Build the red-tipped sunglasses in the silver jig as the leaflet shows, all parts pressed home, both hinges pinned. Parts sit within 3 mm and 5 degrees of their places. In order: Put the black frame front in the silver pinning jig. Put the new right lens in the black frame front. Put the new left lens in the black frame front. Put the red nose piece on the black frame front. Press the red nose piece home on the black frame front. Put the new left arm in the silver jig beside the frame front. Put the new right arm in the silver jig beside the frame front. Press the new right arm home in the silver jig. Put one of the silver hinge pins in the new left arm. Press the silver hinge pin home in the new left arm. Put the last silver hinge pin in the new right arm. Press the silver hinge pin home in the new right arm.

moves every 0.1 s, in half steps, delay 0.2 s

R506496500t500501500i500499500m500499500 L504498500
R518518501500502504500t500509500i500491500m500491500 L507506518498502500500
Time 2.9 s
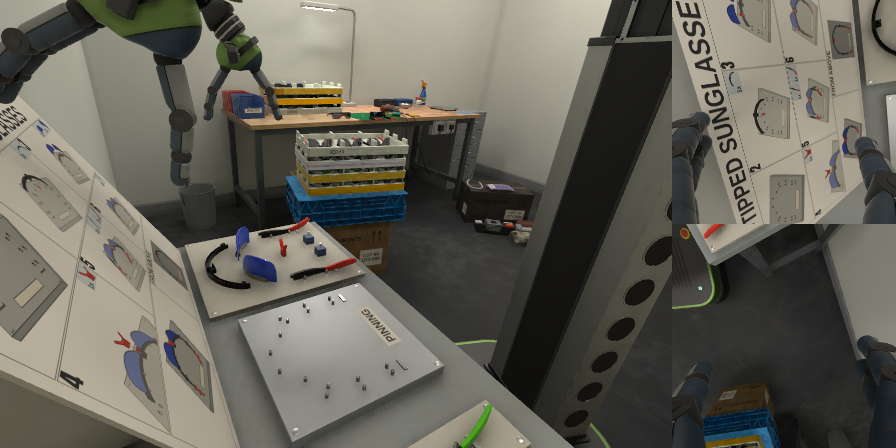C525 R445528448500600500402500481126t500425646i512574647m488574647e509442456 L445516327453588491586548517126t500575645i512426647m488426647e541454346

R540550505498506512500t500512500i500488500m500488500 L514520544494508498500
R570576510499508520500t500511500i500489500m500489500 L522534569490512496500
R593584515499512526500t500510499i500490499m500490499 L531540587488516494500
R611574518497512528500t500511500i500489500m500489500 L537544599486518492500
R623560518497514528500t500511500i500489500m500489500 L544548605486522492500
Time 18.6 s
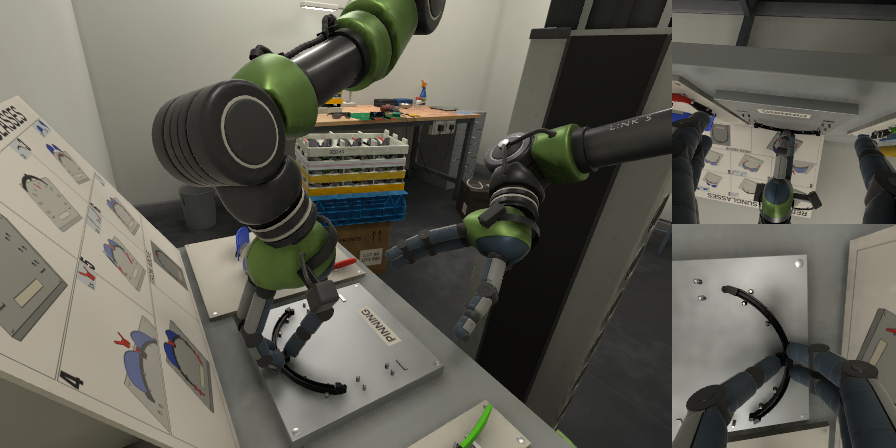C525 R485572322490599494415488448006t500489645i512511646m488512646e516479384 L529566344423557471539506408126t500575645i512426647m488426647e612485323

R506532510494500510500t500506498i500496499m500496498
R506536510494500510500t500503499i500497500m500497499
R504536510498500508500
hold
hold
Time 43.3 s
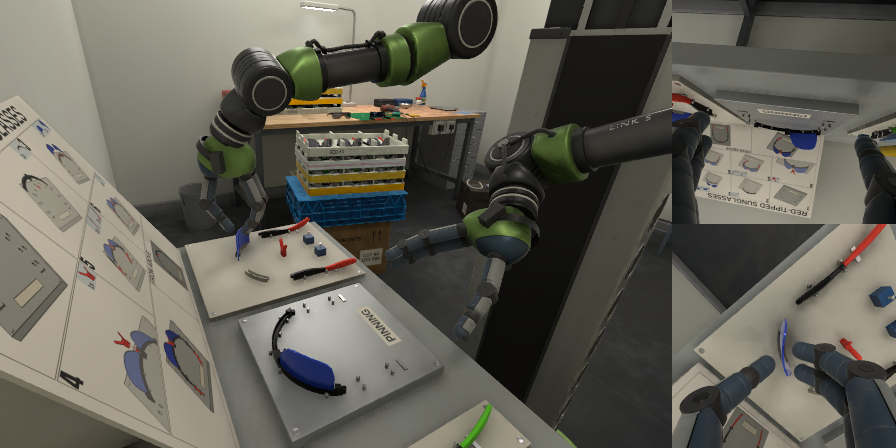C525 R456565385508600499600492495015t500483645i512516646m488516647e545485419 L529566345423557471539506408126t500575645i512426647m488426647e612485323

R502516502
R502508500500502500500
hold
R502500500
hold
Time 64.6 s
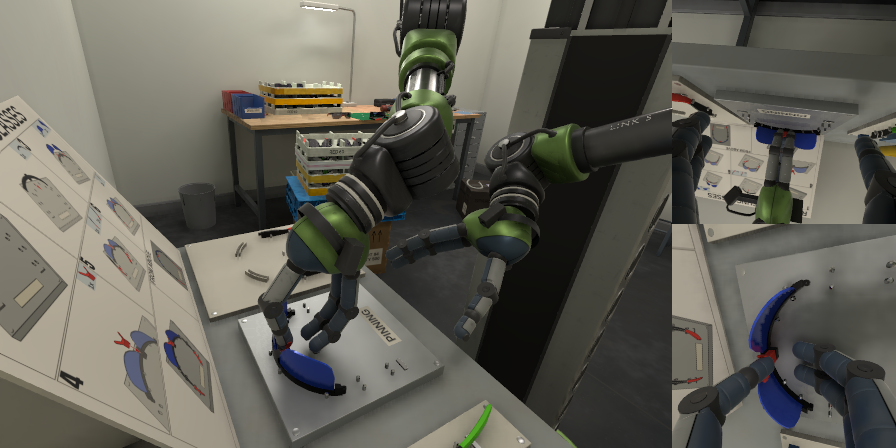C525 R489570325474595485583530547017t500482645i512516647m488516647e535485418 L529565345423557471539506408126t500575645i512426647m488426647e612485323

R502524506
Rt500502501
hold
Rt500503501
hold
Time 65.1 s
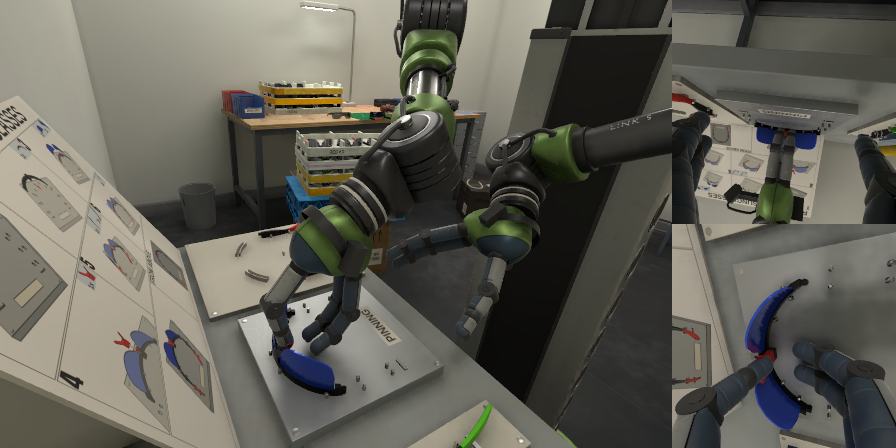C525 R490570325473595484583531547018t500481645i512516647m488516647e535485418 L529565345423557471539506408126t500575645i512426647m488426647e611485323

R500520506t500504501
R500514504
R498506504t500504501
R498496502
R498488500t500504500
R498480500
R500476500t500503499
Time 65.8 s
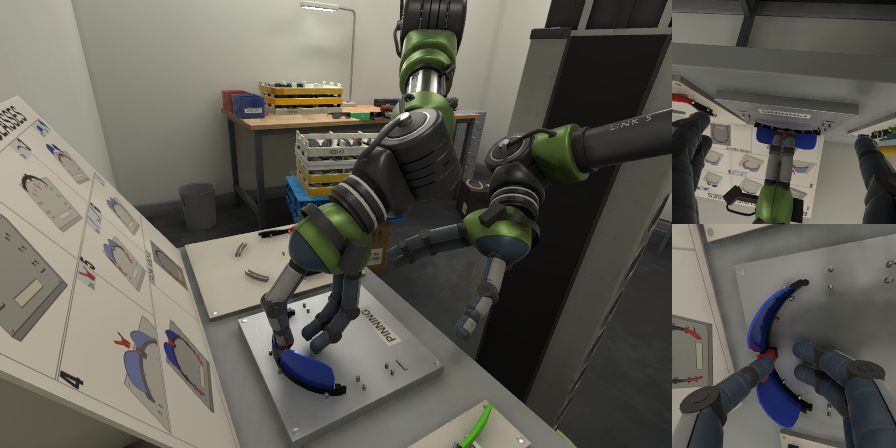C525 R490570325473595484583531547017t500482646i512516647m488516647e535486419 L529566345423557471539506408126t500575645i512426647m488426647e612485323

R502480502
Rt500499499
R502496502t500498500
R500498500t500497500
hold
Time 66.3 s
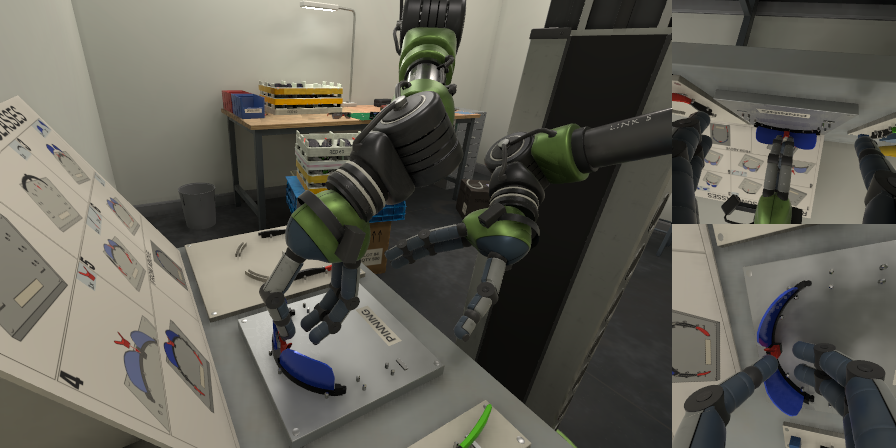C525 R489566325475596485583529547013t500486646i512516647m488516647e535485420 L529565344423557471539506408126t500575645i512426647m488426647e612485322

Rt500499500
R500490500
R502474502
R500466510500508498500
R499468522498522494500
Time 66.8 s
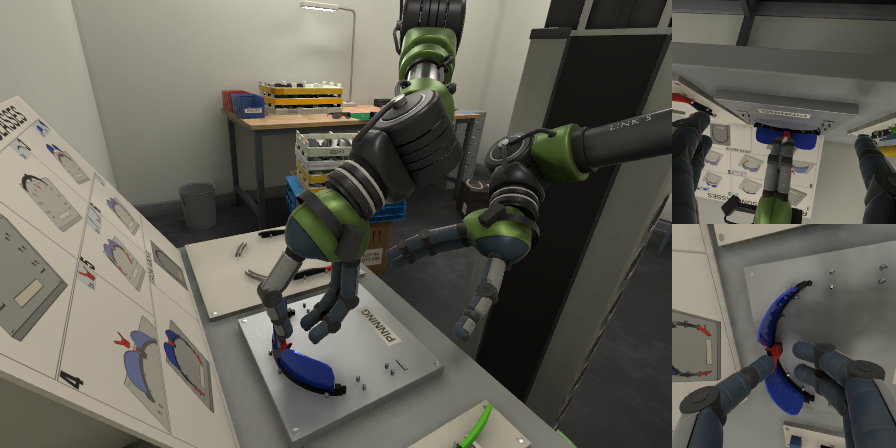C525 R489566325475596485583529547016t500483646i512516647m488516647e535485420 L528566344423557471539506408126t500575645i512426647m488426647e612485323

R497478534498534492500
R497488540498542490500
R497496542498544490500
R497500542498546490500
R497500542500546492500
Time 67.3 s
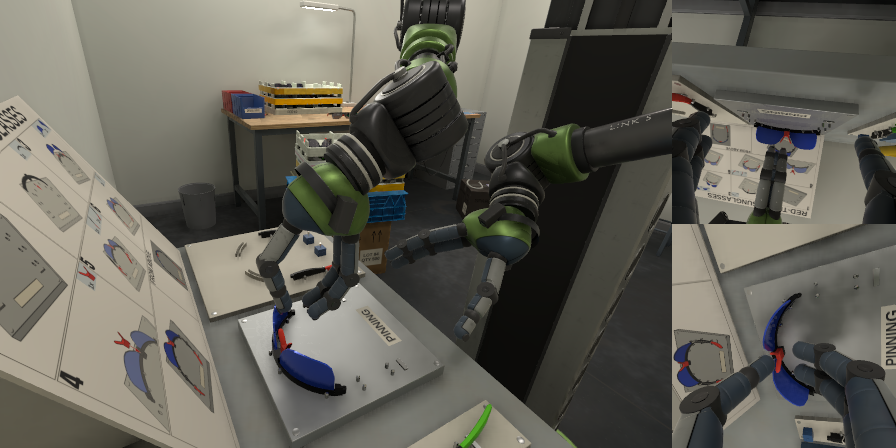C525 R489560330477596488591526533016t500483646i512516647m488516647e536485423 L529565345423557471539506408126t500575645i512426647m488426647e612485323

R497498542500546492500
R497498542500544492500
R495500542500544492500
R496500544502546492500
R497500542502546494500
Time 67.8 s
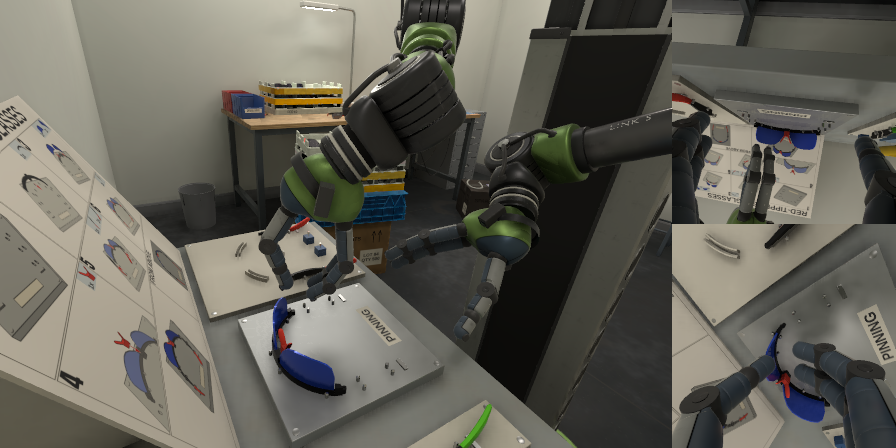C525 R488560339480598494598520501016t500483646i512516647m488516647e536485423 L529566344423557471539506408126t500575645i512426647m488426647e612485323

R497498542502546494500
R497500542502544494500
R497498542502546496500
R497498542502546496500
R497498542502546496500
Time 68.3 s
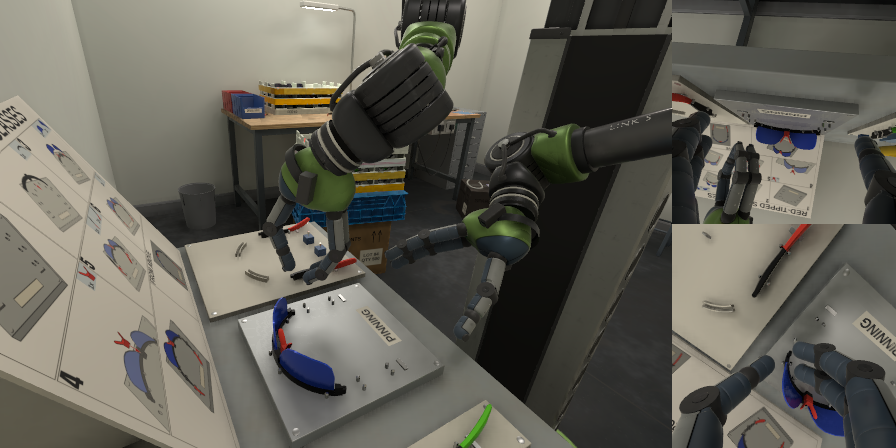C525 R487560348484599500594515469016t500483646i512516647m488516647e536485422 L528566344423557471539506408126t500575645i512426647m488426647e612485323

R495500542502544496500
R495500542504544498500
R497500542504546498500
R497506542504546498500
R497518542504546498500
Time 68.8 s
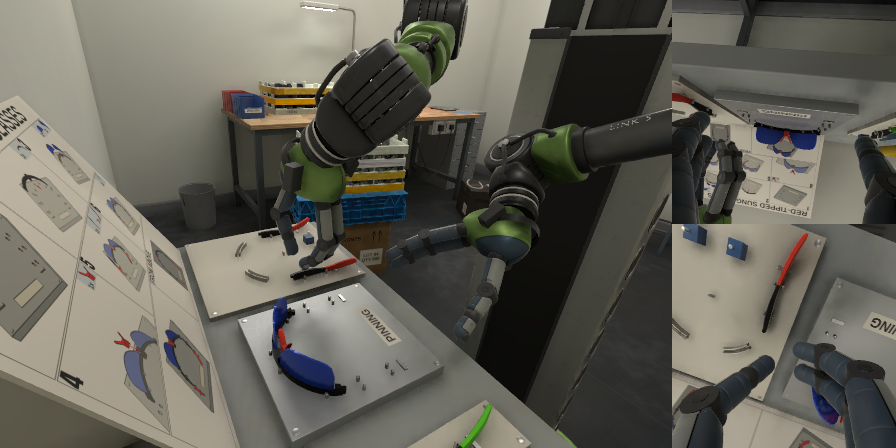C525 R487560356488599505581513443016t500483646i512516647m488516647e537485421 L529566345423557471539506408126t500575645i512426647m488426647e612485323

R497532536504538500500
R499544524504526500500
R500540514
R500526506
hold
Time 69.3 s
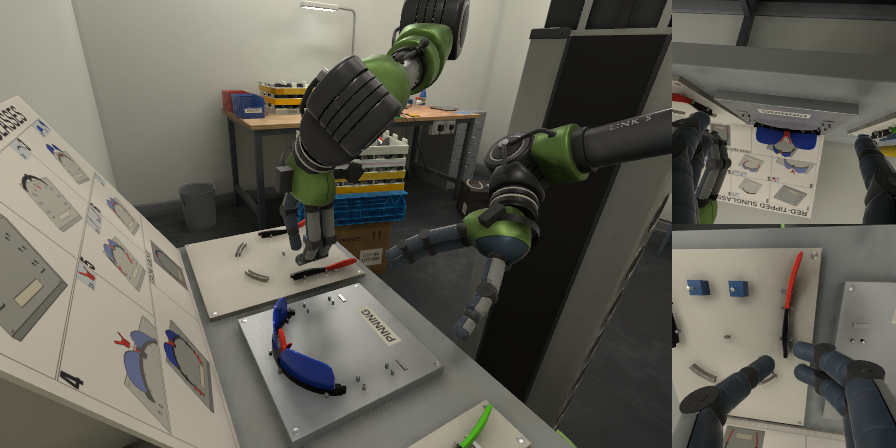C525 R486565365491599511558514420016t500483646i512516647m488516647e536485418 L528566345423557471539506408126t500575645i512426647m488426647e612485323

hold
hold
R504508500
R506516500
R504522500
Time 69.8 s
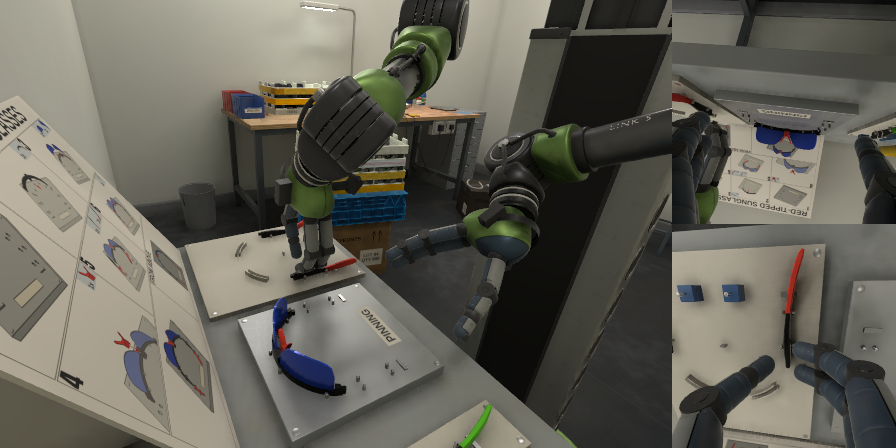C525 R486568365492599512557514419016t500483646i512516647m488516647e535486417 L529566345423557471539506408126t500575645i512426647m488426647e612485323

R502522502
R502518502
R502514502
hold
hold
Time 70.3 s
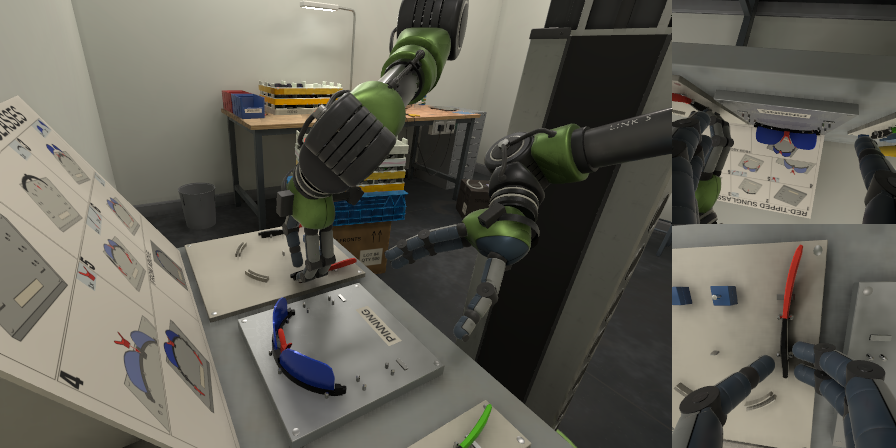C525 R486572365492599512557514419016t500483646i512516647m488516647e535486416 L528566344423557471539506408126t500575645i512426647m488426647e612485323

hold
Rt500505500i500496500m500496500
Ri500495500m500495500
Rt500505500i500495500m500495500
Rt500505500i500495500m500495500
Rt500505500i500495500m500495500
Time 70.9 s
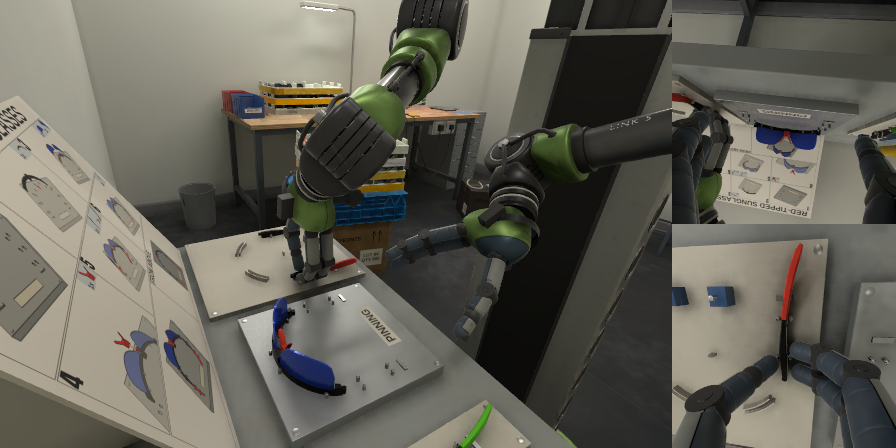C525 R486573365492599512557514419009t500487646i512513647m488513647e535486416 L528566344423557471539506408126t500575645i512426647m488426647e612485323

Rt500505500i500494500m500495500
Rt500501500i500499500m500494500
Rt500504497i500497498m500498498
Rt500506497i500496498m500497498
Rt500508497i500495498m500497498
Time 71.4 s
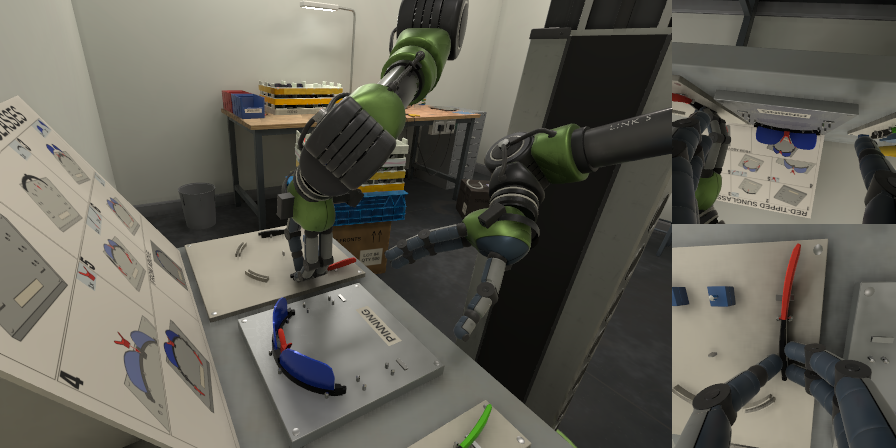C525 R486573365492599512557514419002t500489647i512510648m488508648e535486416 L529566344423557471539506408126t500575645i512426647m488426647e612485323

Rt500506498
hold
hold
R502490500
R502478500
R502462496498500500500
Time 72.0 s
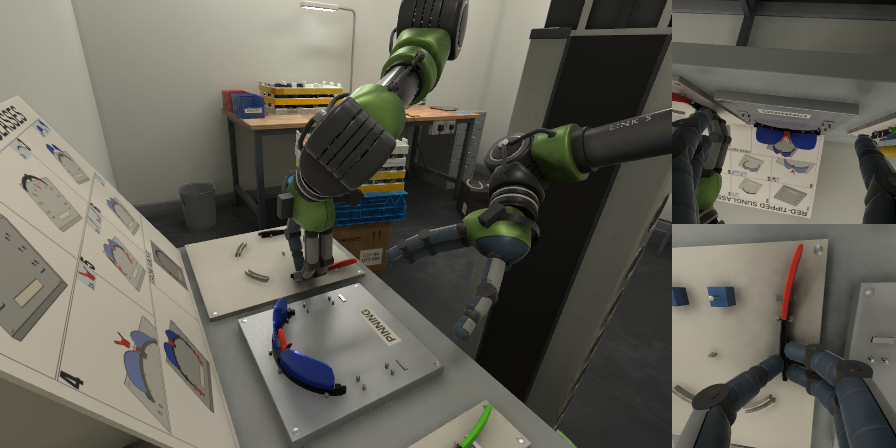C525 R486573365492599512557514419001t500491646i512509647m488509647e535486416 L528566345423557471539506408126t500575645i512426647m488426647e612485323

R504454488496500498500
R509454460492500494500
R513462427486500488500
R517480401482500487500
R518498397479502485500
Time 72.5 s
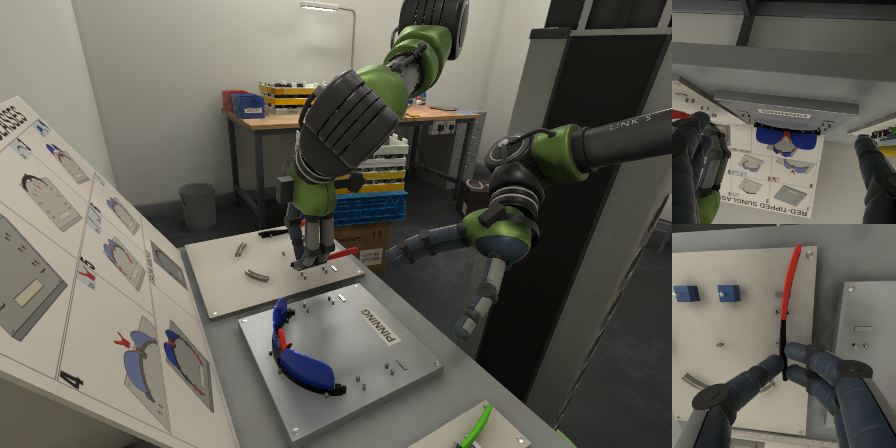C525 R486567364492599510557513419001t500491646i512509647m488509647e535486417 L528566345423557471539506408126t500575645i512426647m488426647e612485323

R515518423486502488500
R510530456492500492500
R505526484496500496500
hold
hold
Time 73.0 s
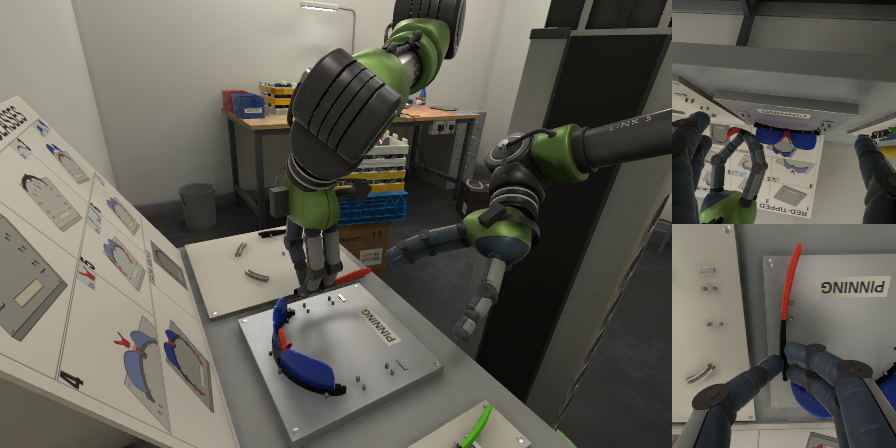C525 R490566345501600499557498418001t500491646i512509647m488509647e531485408 L528566344423557471539506408126t500575645i512426647m488426647e612485323

hold
hold
R498506500500500502500
R496510500498502504500
R496514500m500495498
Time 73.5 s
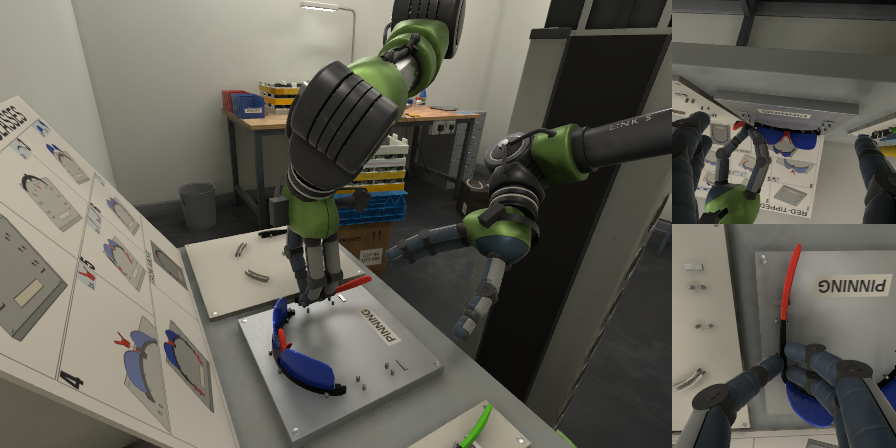C525 R490568345502600498557497418001t500491646i512509647m488509647e531485407 L528566345423557471539506408126t500575645i512426647m488426647e612485323

R498514500
R498512498
R498508498
hold
R500502500
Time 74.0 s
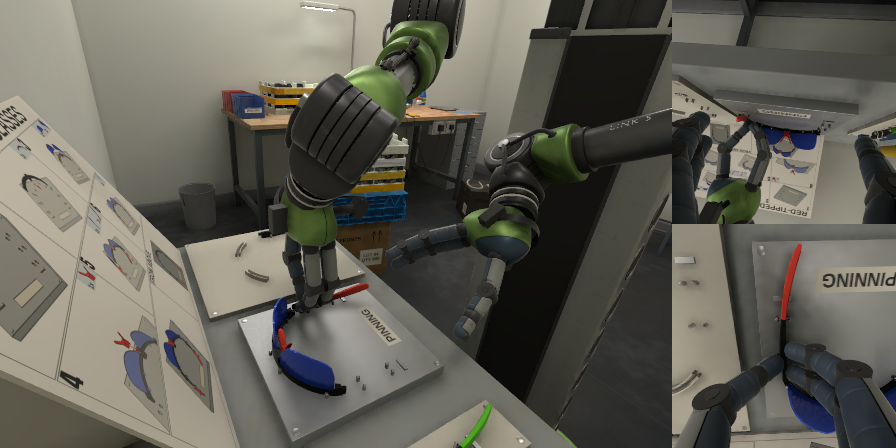C525 R489571344500600497556497417001t500491646i512509647m488509647e530485406 L528566344423557471539506408126t500575645i512426647m488426647e612485323

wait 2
Rt500502499i500497499m500497499
Rt500499500i500499500m500499500
Rt500498500i500502500m500502500
Rt500497500i500503500m500503500
Rt500496500i500504500m500504500
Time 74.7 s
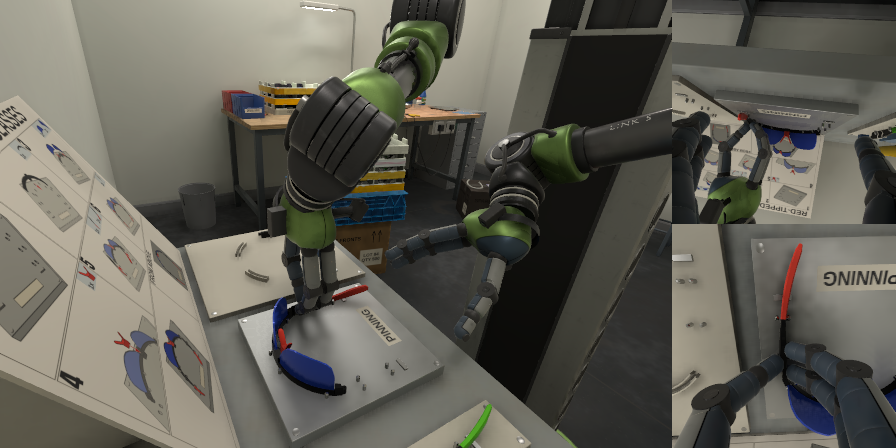C525 R489571344500600497556497417001t500491645i512509647m488509647e530485406 L529566345423557471539506408126t500575645i512426647m488426647e612485323

Rt500493500i500506500m500506500
Rt500493500
Rt500496500i500503499
Rt500499500
hold
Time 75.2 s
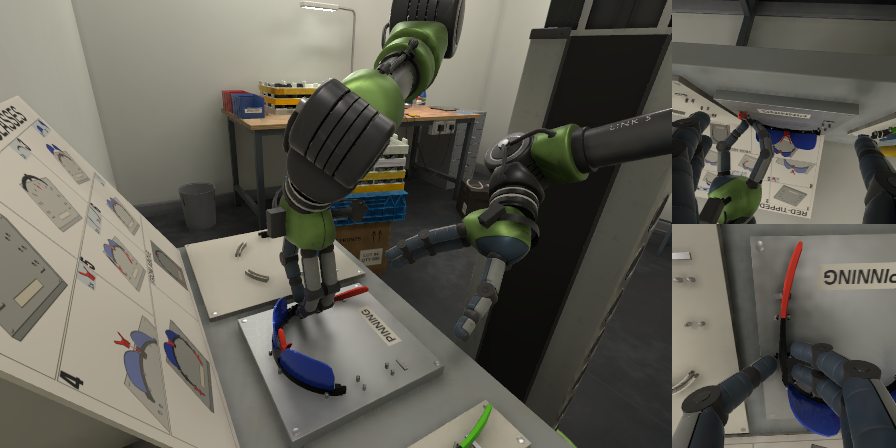C525 R489572344501600497556497417014t500484645i512515647m488515647e530485405 L528566344423557471539506408126t500575645i512426647m488426647e612485323

hold
hold
hold
Ri500499500
hold
R502498502
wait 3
R500488504506498492500
R498480508512498486500
R492478514512498486500
R489486520
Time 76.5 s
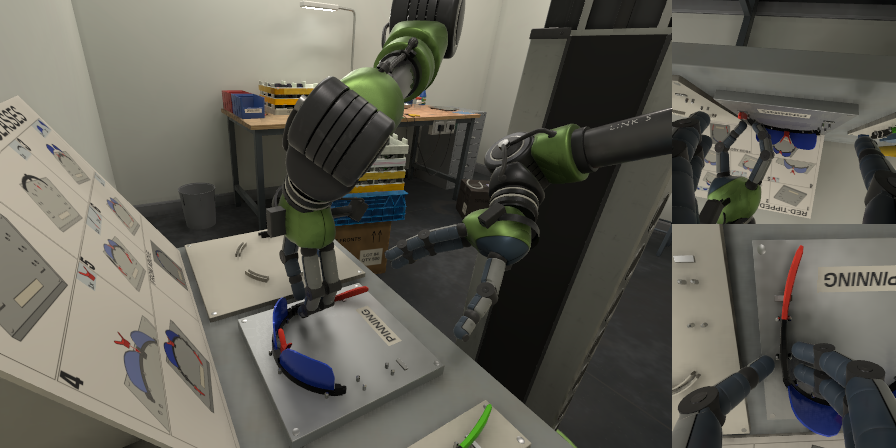C525 R489571345501600498556497417016t500483645i512516646m488516647e530485405 L528566344423557471539506408126t500575645i512426647m488426647e612485323

R491498518504498496500
R496508514
R500512508
R502514504
R504518504
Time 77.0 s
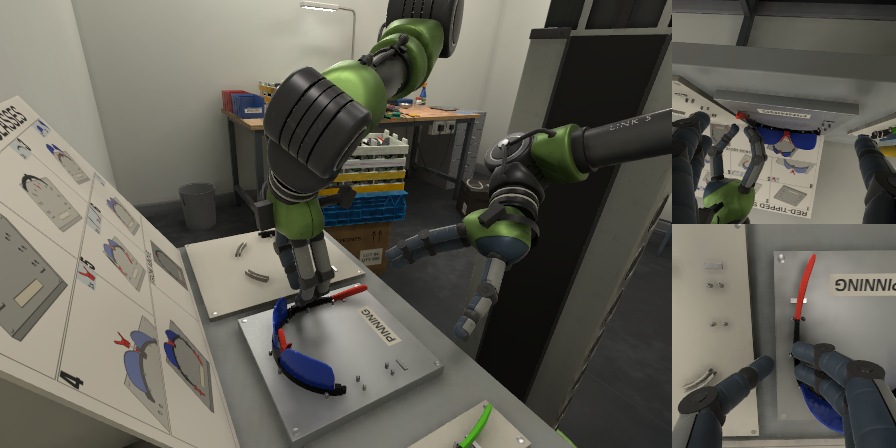C525 R487569348508600503557498418017t500483645i512516646m488517647e529485404 L528566344423557471539506408126t500575645i512426647m488426647e612485323

R504522506m500499500
R502526508
R502528510i500502501
R500528510i500502502m500501502
Ri500503503
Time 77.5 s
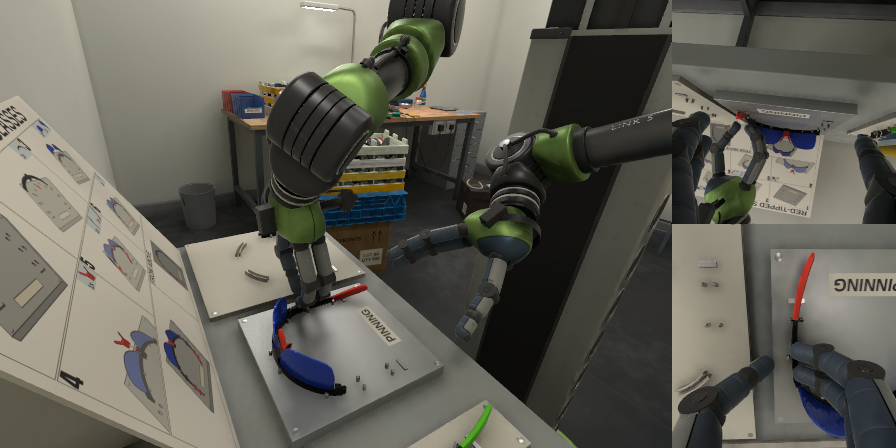C525 R488570347508600502557497418015t500483645i512514645m488515645e529485404 L529565344423557471539506408126t500575645i512426647m488426647e612485323

Ri500504504m500502503
hold
Ri500505505m500503504
Ri500506505
Ri500506505m500503504
R500526512i500507505m500504504
R500516510m500504504
R498504508i500508505m500504504
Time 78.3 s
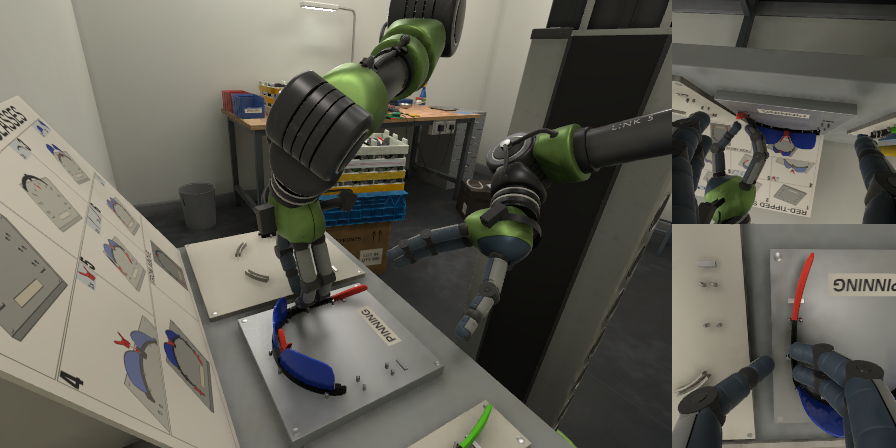C525 R488570347509600501558496418014t500483645i512514645m488515645e529485404 L529565345423557471539506408126t500575645i512426647m488426647e611485323

R498492506
R500482504
R502482502i500506502
Ri500498498m500500499
Ri500495497m500498498
